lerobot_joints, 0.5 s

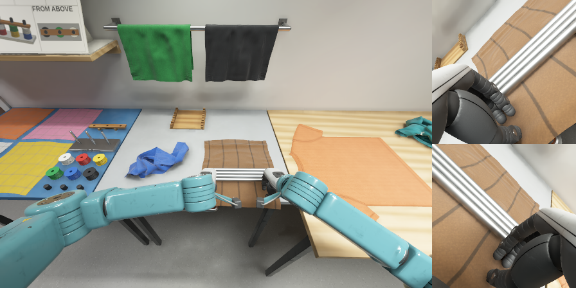R joints 33 37 -46 125 11 -86 55, 468 -172 775, 2 0 -100, 100 -1 2, 14, tips 15 33 124, 21 62 125, 4 61 125. L joints 60 19 -80 111 14 -94 80, 468 20 775, 2 0 -100, -100 1 -2, 14, tips 15 -32 124, 21 -61 126, 4 -61 125. Torso joints 233. Base. Head 0 45. Camera 181 0 1289, 71 0 -71, 0 -100 0
{"right_j1.pos": 32.6, "right_j2.pos": 37.4, "right_j3.pos": -45.6, "right_j4.pos": 125.0, "right_j5.pos": 11.3, "right_j6.pos": -86.2, "right_j7.pos": 54.8, "right_grip.pos": 14, "right_thumb_x.pos": 15.0, "right_thumb_y.pos": 32.8, "right_thumb_z.pos": 124.1, "right_index_x.pos": 20.8, "right_index_y.pos": 61.8, "right_index_z.pos": 125.4, "right_middle_x.pos": 3.8, "right_middle_y.pos": 61.2, "right_middle_z.pos": 125.4, "left_j1.pos": 60.3, "left_j2.pos": 19.0, "left_j3.pos": -79.6, "left_j4.pos": 111.2, "left_j5.pos": 14.3, "left_j6.pos": -93.8, "left_j7.pos": 80.4, "left_grip.pos": 15, "left_thumb_x.pos": 15.1, "left_thumb_y.pos": -32.2, "left_thumb_z.pos": 124.1, "left_index_x.pos": 21.1, "left_index_y.pos": -61.3, "left_index_z.pos": 125.6, "left_middle_x.pos": 4.2, "left_middle_y.pos": -61.3, "left_middle_z.pos": 125.0, "t1.pos": 232.9, "forward.pos": 0.0, "left.pos": 0.0, "turn_left.pos": 0.0, "pan.pos": 0.1, "tilt.pos": 45.0}

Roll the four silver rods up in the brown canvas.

{"right_j1.pos": 31.7, "right_j2.pos": 37.9, "right_j3.pos": -45.7, "right_j4.pos": 126.2, "right_j5.pos": 10.8, "right_j6.pos": -86.5, "right_j7.pos": 55.3, "right_grip.pos": 17, "right_thumb_x.pos": 16.0, "right_thumb_y.pos": 30.0, "right_thumb_z.pos": 125.1, "right_index_x.pos": 20.9, "right_index_y.pos": 61.7, "right_index_z.pos": 125.4, "right_middle_x.pos": 3.8, "right_middle_y.pos": 61.7, "right_middle_z.pos": 125.4, "left_j1.pos": 59.8, "left_j2.pos": 19.1, "left_j3.pos": -80.0, "left_j4.pos": 112.4, "left_j5.pos": 13.8, "left_j6.pos": -94.7, "left_j7.pos": 80.9, "left_grip.pos": 18, "left_thumb_x.pos": 14.6, "left_thumb_y.pos": -28.8, "left_thumb_z.pos": 124.5, "left_index_x.pos": 21.1, "left_index_y.pos": -61.4, "left_index_z.pos": 125.6, "left_middle_x.pos": 4.2, "left_middle_y.pos": -61.5, "left_middle_z.pos": 125.5, "t1.pos": 232.7, "forward.pos": 0.2, "left.pos": 0.0, "turn_left.pos": 0.0, "pan.pos": 0.1, "tilt.pos": 44.9}
